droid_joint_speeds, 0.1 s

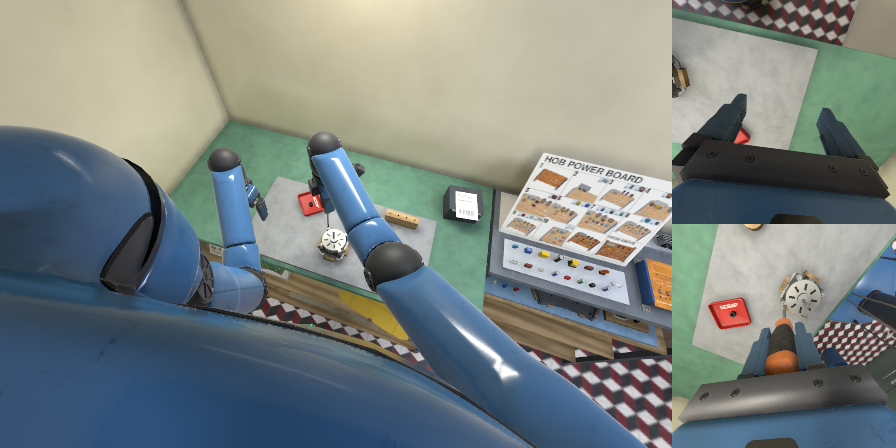R joints -48 50 44 0 -95 -88, 494 247 229, 0 -1 -100, -69 -73 0, 30. L joints 40 11 99 0 -110 -34, 400 480 165, 0 0 -100, -10 99 0, 94. Torso joints 803. Base. Head 25 60. Camera 90 29 912, 45 21 -87, 43 -90 0

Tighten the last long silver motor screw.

[0.00, 0.09, -0.20, 0.01, 0.03, -2.18, 0.74, 0.00, 0.00, 0.00, 0.00, 0.00, 0.00, 0.00, 0.000, 0.000, 0.000, 0.00, 0.00, 0.00]
